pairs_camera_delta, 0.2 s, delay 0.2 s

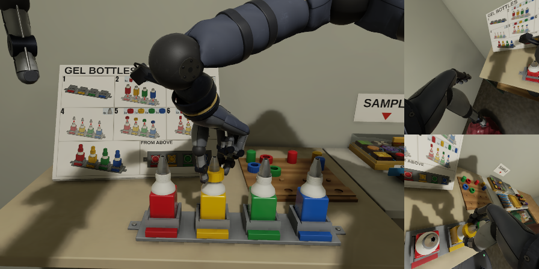R 21 64 555, -1 95 31, 66 -22 72, 34, tips 15 21 125, 24 69 125, 7 70 125, -10 43 56, -22 41 51. L -180 -64 278, -2 95 31, 75 22 -62, 96, tips 15 12 123, 21 -106 124, 4 -106 125, -13 -107 122, -28 -104 102. Base. Camera 351, 2 -95 -31

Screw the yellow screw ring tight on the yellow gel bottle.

R: position x=+0 y=+0 z=+1 rotation rx=+0.5 ry=-33.4 rz=-11.0 grip=+10 thumb thumb_x=+0 thumb_y=-4 thumb_z=+0 index index_x=+0 index_y=+7 index_z=+0 middle middle_x=+0 middle_y=+6 middle_z=+0 ring ring_x=+0 ring_y=-3 ring_z=+7 little little_x=+1 little_y=-3 little_z=+4 | L: position x=+0 y=+0 z=+0 | base forward=+0 left=+0 turn_left=+0.0
